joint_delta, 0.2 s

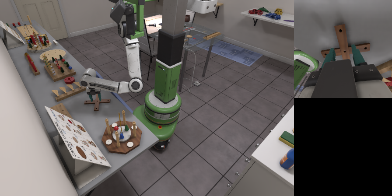R joints -74 39 109 116 -37 -100 -104, 613 -52 821, -1 0 -100, 84 -54 -1, 54. Torso joints 515. Base. Camera 952 977 1718, -48 -58 -66, -78 63 1

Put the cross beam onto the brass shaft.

R491500511491504519507500 B500500500
